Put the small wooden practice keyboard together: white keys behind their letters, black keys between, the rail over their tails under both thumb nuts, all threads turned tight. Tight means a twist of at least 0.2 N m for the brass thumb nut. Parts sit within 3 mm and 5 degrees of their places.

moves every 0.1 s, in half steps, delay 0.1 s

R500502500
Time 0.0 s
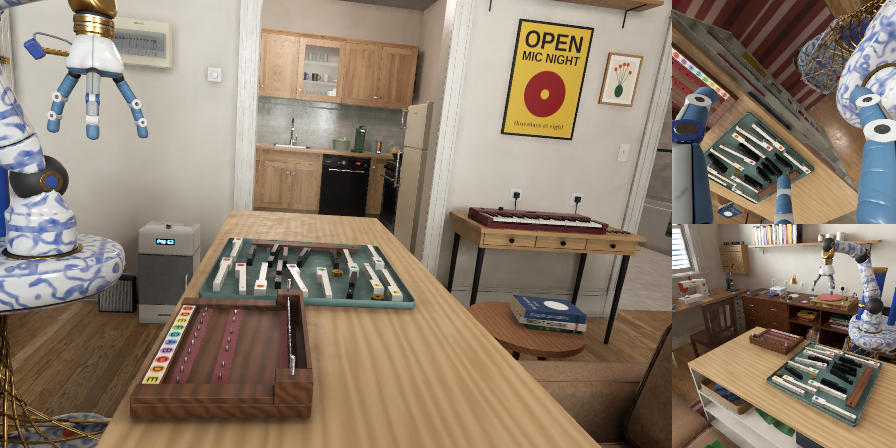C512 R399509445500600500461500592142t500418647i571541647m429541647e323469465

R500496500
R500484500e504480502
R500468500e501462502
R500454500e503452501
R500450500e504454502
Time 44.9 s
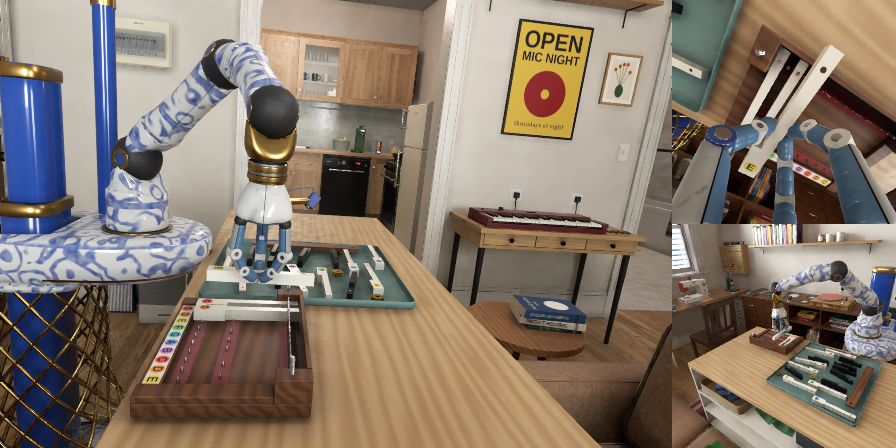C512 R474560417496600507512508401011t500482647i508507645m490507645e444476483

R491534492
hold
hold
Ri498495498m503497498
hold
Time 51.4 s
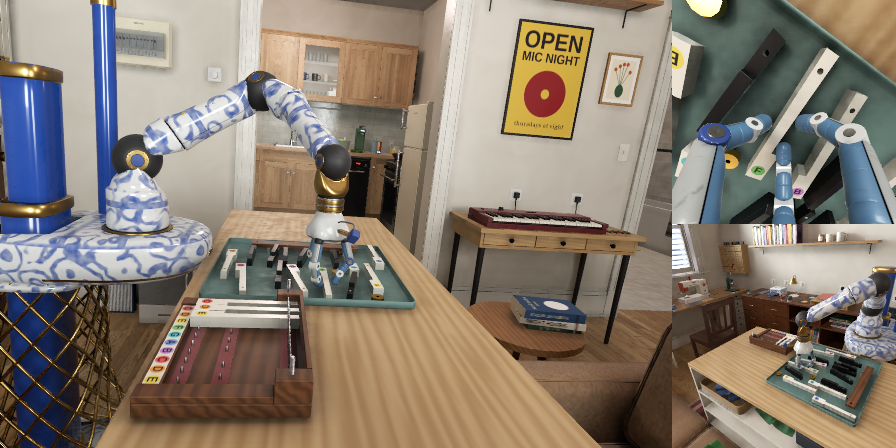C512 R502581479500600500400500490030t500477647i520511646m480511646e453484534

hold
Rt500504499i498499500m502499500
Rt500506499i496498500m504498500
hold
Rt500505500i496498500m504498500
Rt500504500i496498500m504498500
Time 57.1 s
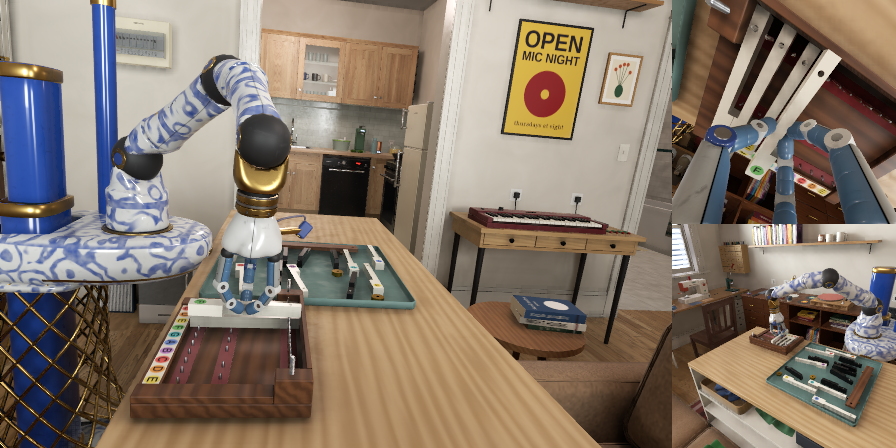C512 R473569410492599509514510401011t500482647i508507645m491507645e446484475

R500516500
R498516499500500497500
R497514500501500493500
hold
R499504502500500497500
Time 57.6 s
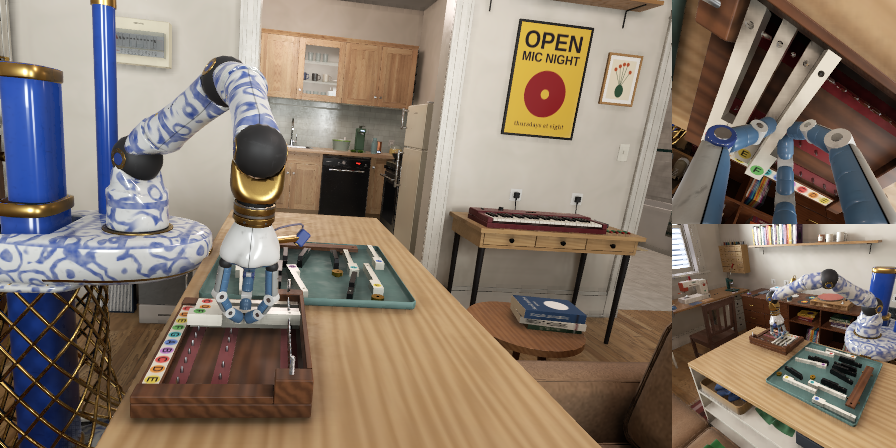C512 R473573410494599509514510401011t500482647i508507645m491507645e446484474

hold
hold
Rt500504499i499497499
Rt500501500i500499500m501499500
Rt500499500i501500500m499500500
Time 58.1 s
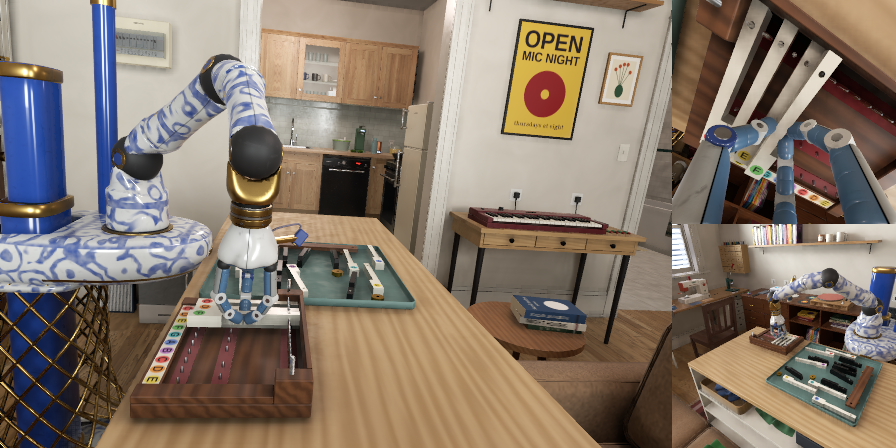C512 R472573410496599510514510401011t500482647i508507645m491507645e446484474

Rt500499500i501501500m499501500
Rt500498500i502501500m498501500
Rt500498500i503501500m497501500
Rt500498500m498501500
Rt500498500
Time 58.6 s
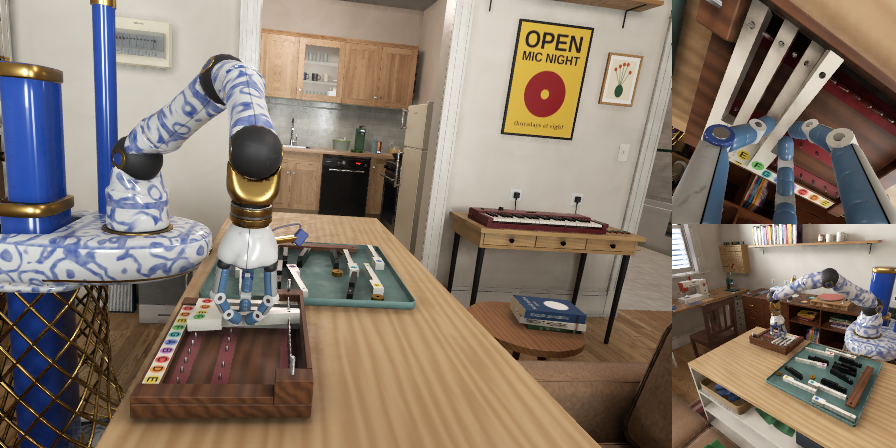C512 R472573410496599510514510401014t500481647i509509645m490508645e446484474

hold
hold
hold
R500486500t500497499i505502500m495502500
R500470500t500497500i506502501m494502501
R502454504t500499500i507502501m494502501
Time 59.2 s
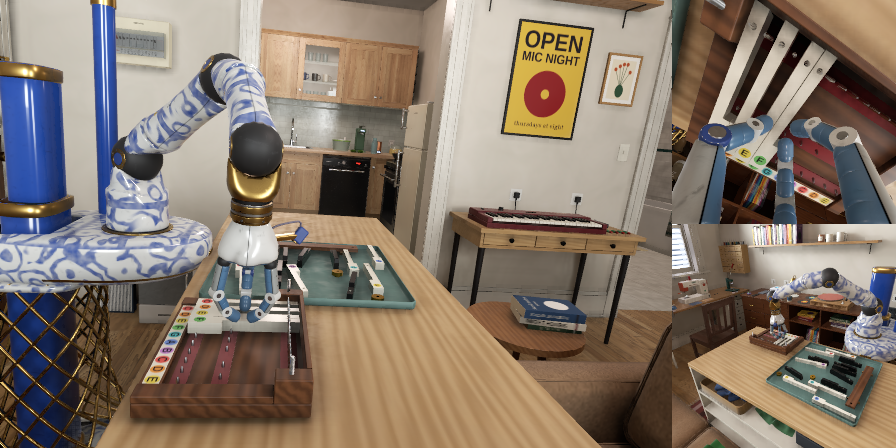C512 R472571410496599510514510402022t500477646i513510645m486510645e445483475

R507446514t500501500m496501501
R517446538500496500500i503501501
R527454566501490498500
R539474592500478497500
R548492610500464497500m499500500
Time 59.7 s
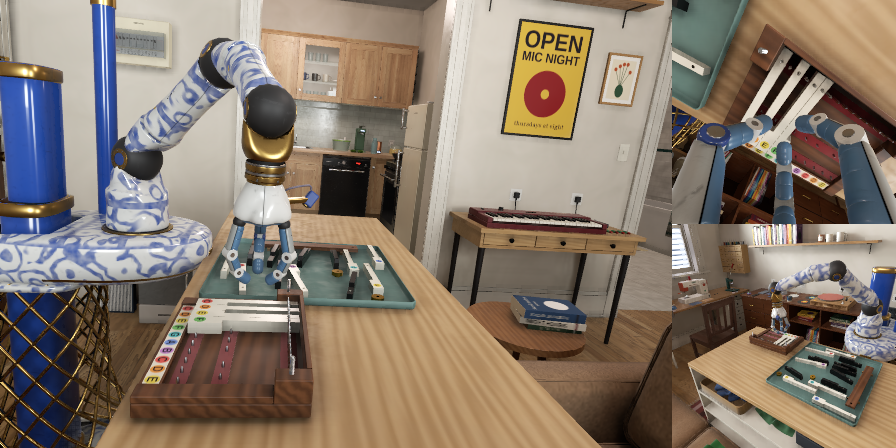C512 R477558420497600509519510402029t500477646i519511646m481511646e443475482

R550502617500452497500e490462576
R550502617500444494500e487466570
R550502620500440494500
R548502618498440496500
R551502618498440496500
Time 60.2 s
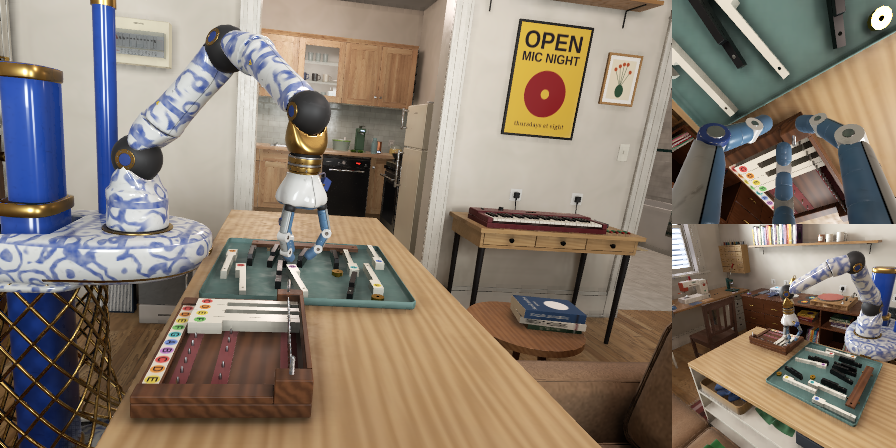C512 R489558451498600506562506422029t500477646i519512647m481511646e440466500

R550502617500442497500
R550502617500442497500
R551502618498440496500
R551502618498440496500
R550502620498442496500
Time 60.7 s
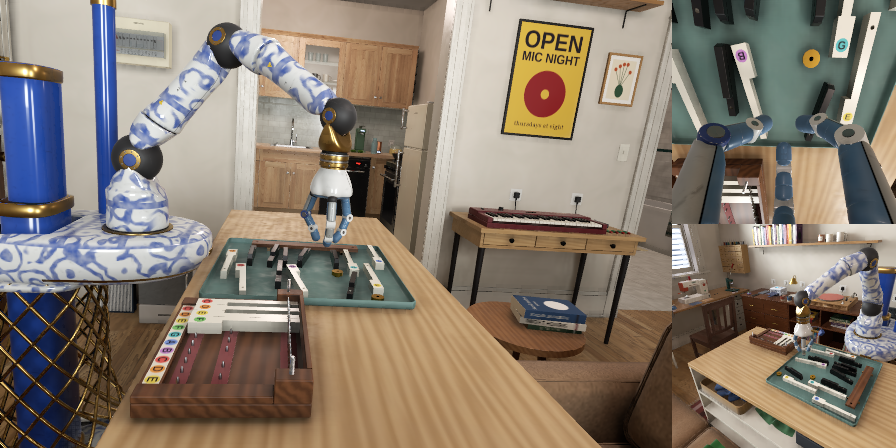C512 R502557482499600503594502465029t500477646i519512647m481511646e437462513

R550502617498446499500
R549504614498452499500
R546514609500464497500
R539526595500478497500
R526544565e522526532
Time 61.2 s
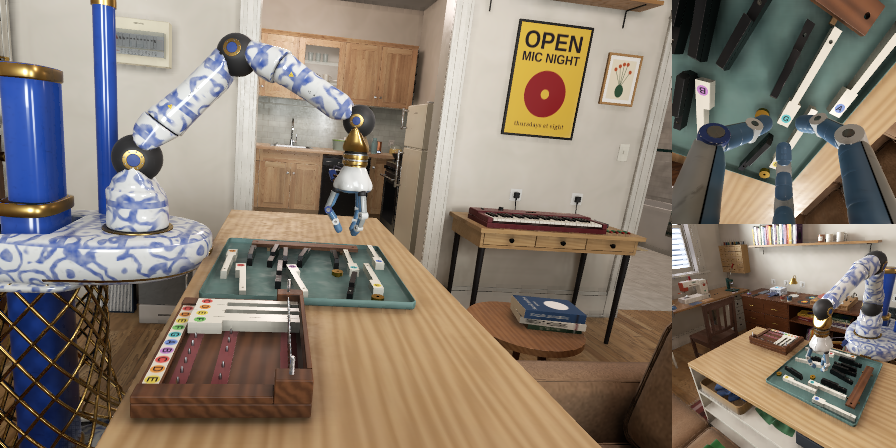C512 R515559512500600500600500507029t500477646i519512647m480511646e440466522

R517558536
R507556514
R502544504
R498526499
hold
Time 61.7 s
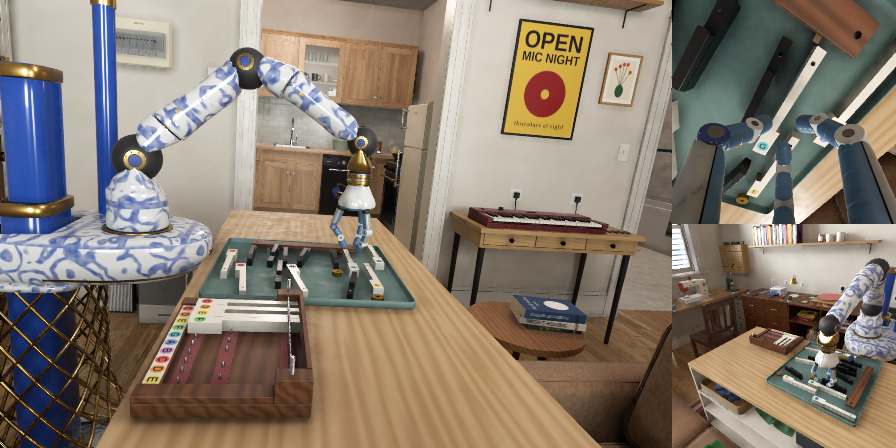C512 R518571520500600500600500509029t500477646i519512647m480511646e446472528

hold
R500502500
R502504501500498500500
R503510505
R503516508
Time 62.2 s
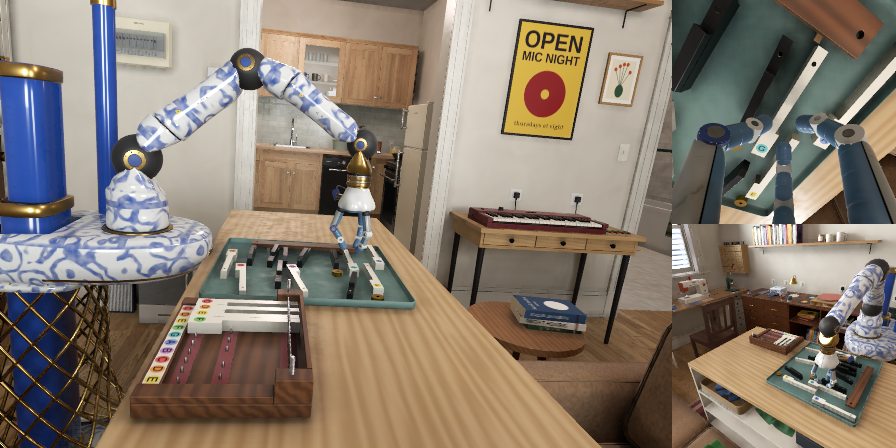C512 R518572520500600500600500509029t500477646i519512647m480511646e446472527

R501522508
R500524503
R500528500
R500532500
R500528500
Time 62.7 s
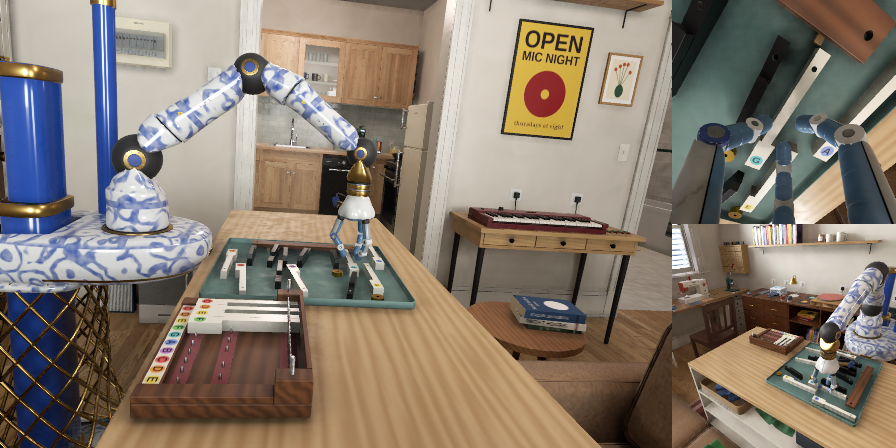C512 R518578521500600500600500509029t500477646i519512647m480511646e448475528

R500520500
hold
hold
hold
Rt500505500i496497500m504498500
hold
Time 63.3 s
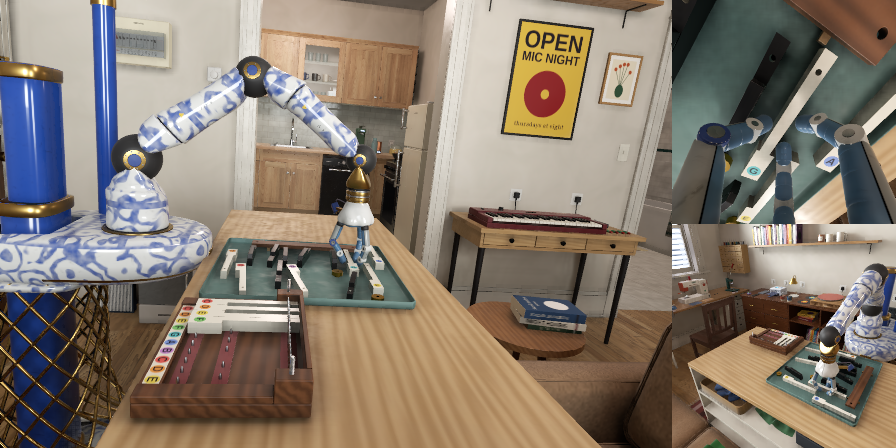C512 R518581521500600501600500509029t500477646i519512647m481511646e449477528

Ri496497500
Rt500505500i495497500m504498500
Rt500505500m504498500
Rt500499500i495497500m504498500
Ri494496499m499500500
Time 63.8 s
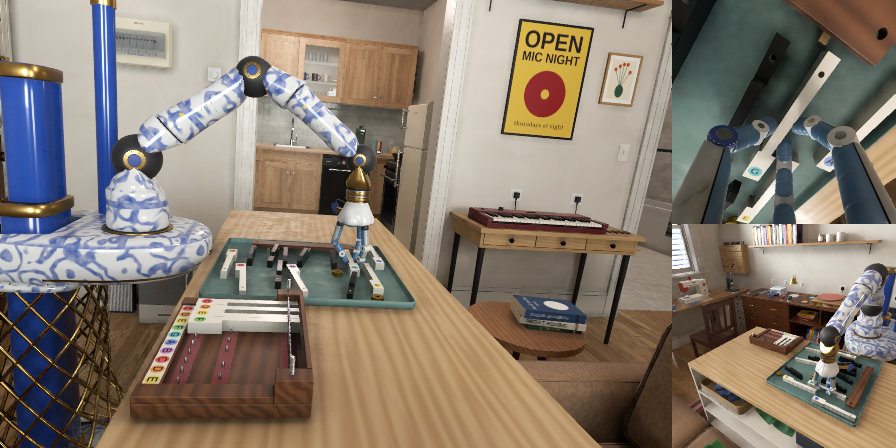C512 R518581521500600500600500509018t500483647i514509647m486509647e449476528

Rt500499499i494496499
Rt500504499i498498499m502498499
Rt500509497i496497497m508495497
R500500500i495496496m509495496
R500494500i495495496m506496497
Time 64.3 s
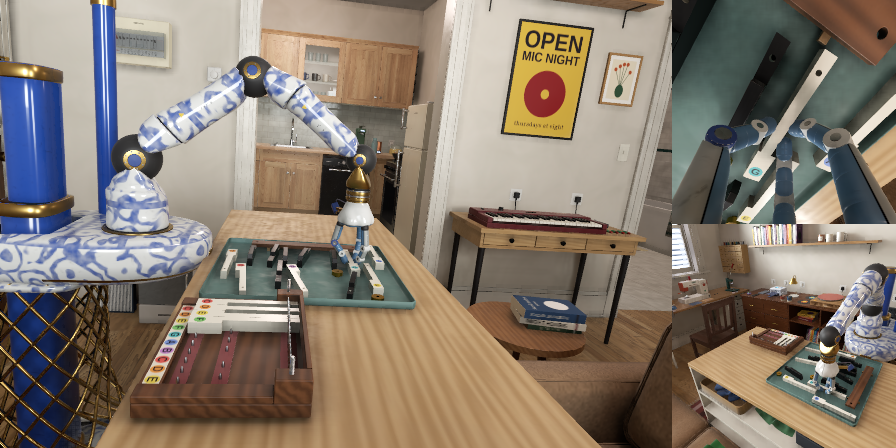C512 R518581521500600500600500509013t500483647i510507647m489508646e449476528

R500484500i495495496m505496497
R500472500i496495497m503496498
R500464500i496495497
R500458500499500502500
R500466500
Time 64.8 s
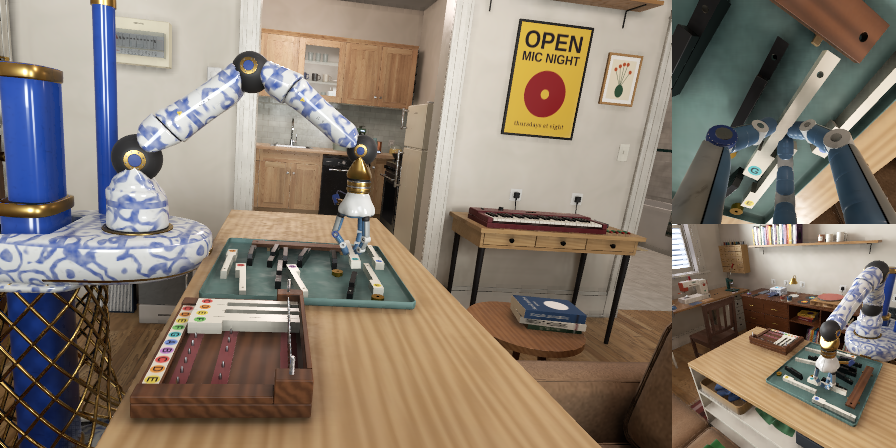C512 R518574521500600500600500509011t500483647i508507645m491507645e447474528

R500484500
hold
hold
hold
R498484499
R497464495
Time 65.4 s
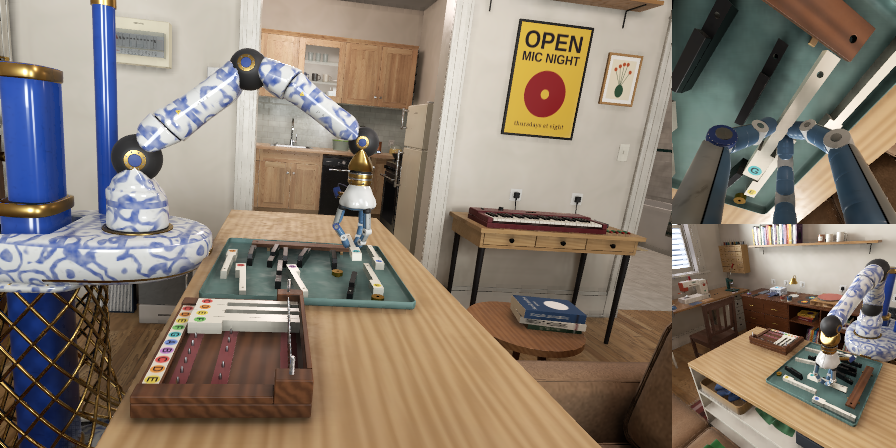C512 R518570521499600500600501509011t500483647i508507645m491507645e446473528

R490444472
R479440445500504500500
R467458413500516500500
R457484391502528501500
R455498381503540503500
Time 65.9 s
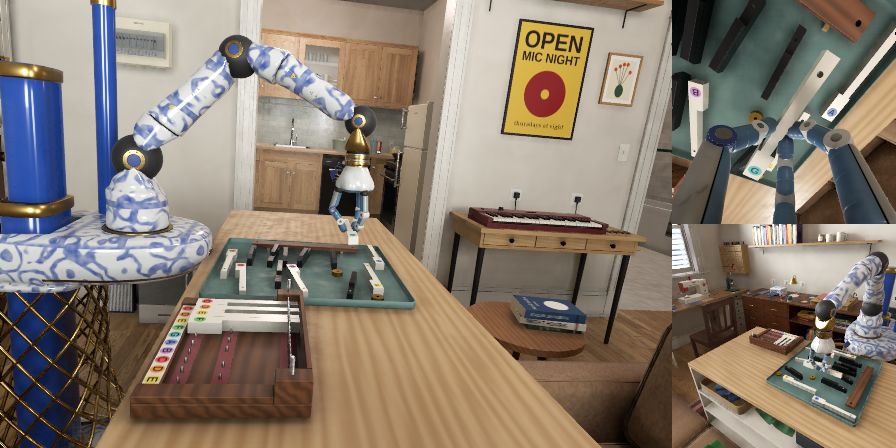C512 R514558510500600500600500505010t500483647i508507645m491507645e440466523

R453502380502550504500
R452502382502556504500e498496469
R453502380502558504500
R452502379500560506500
R453502380500558506500
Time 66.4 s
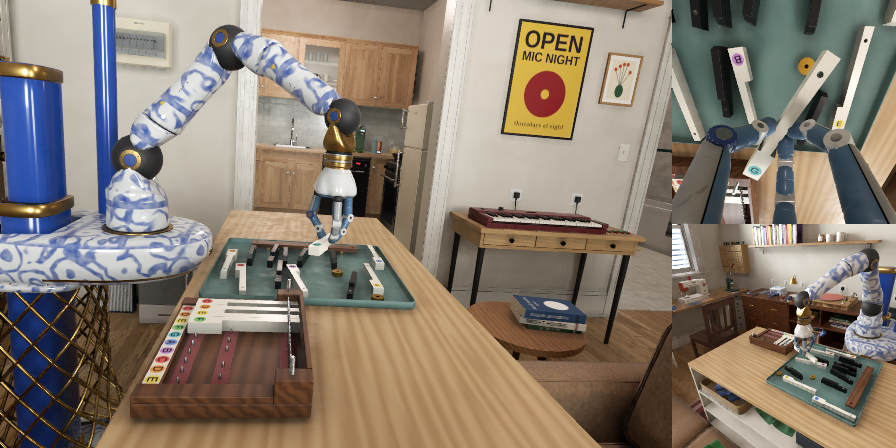C512 R502557478498600503592503460010t500483647i508507645m491507645e438463513

R453502380500558506500
R453502377499558504500
R453502377499558504500
R453502380499558504500
R453502380498558506500
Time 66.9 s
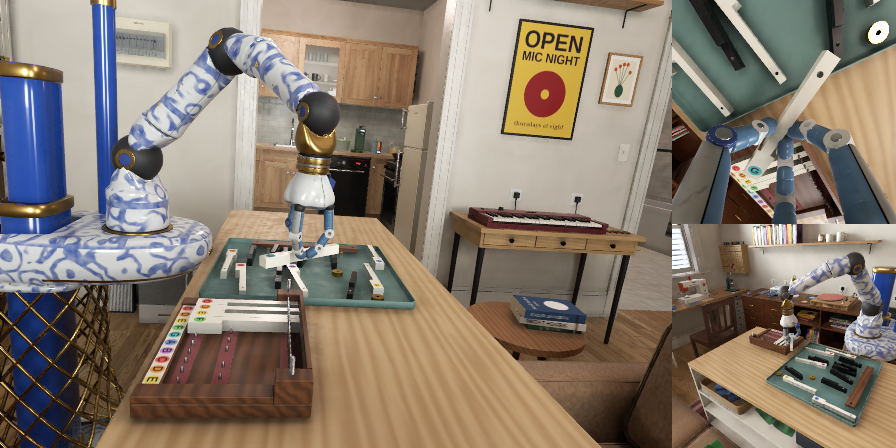C512 R490557446496600506558507419010t500483647i508507645m491507645e442468499

R453502380498556506500
R453502380499546504500
R455506384499534504500
R462522403499520502500
R470536424499510502500
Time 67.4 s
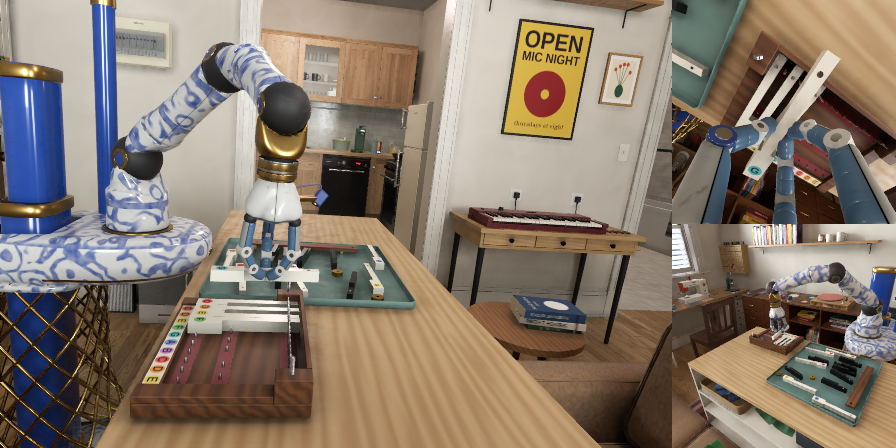C512 R478558414493599508517509402010t500483647i508507645m491507645e444479479

R481542455
R493540481498500499500
R498526496
hold
hold
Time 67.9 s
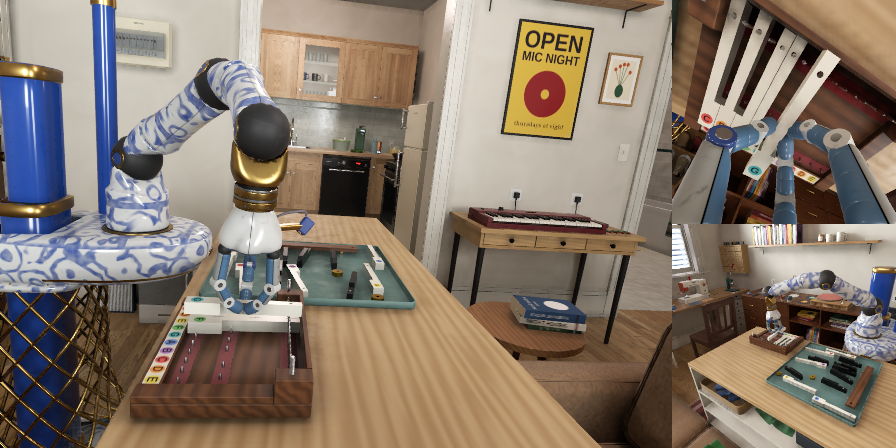C512 R473566403493599508512509401010t500483647i508507645m491507645e445486470

hold
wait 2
R502504501
R503508500502500501500
R501510498e506510500
R498510499
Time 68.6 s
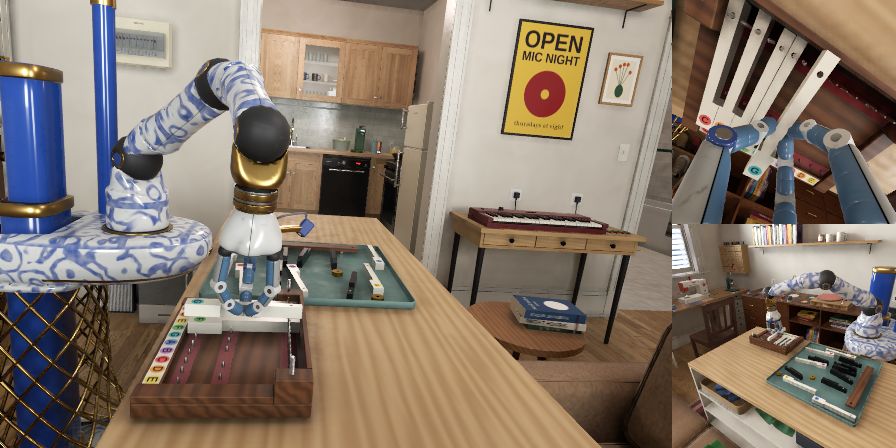C512 R474567403493599508512509401010t500483647i508507645m491507645e445487470

R499510502
R500512500
R500514500
R500514500
R500514500
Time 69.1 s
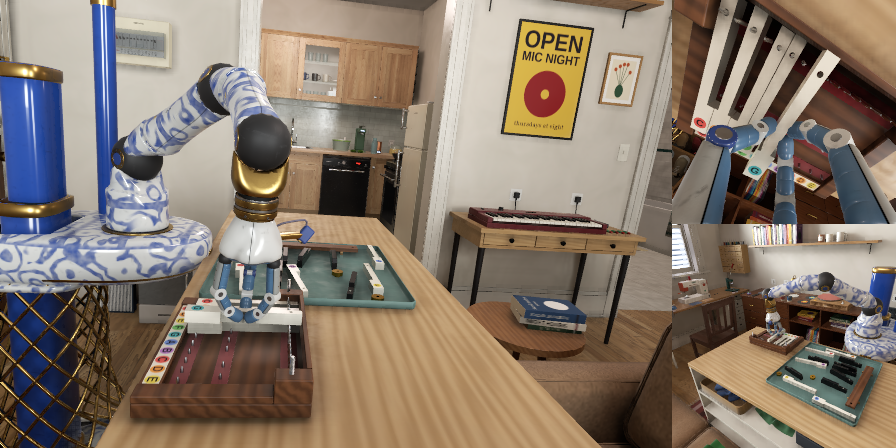C512 R474569403493599509512509401010t500483647i508507645m491507645e446489470

R500514500
R499518502498500499500
R497520503498500496500
R499518502500502494500
R497516500501502496500
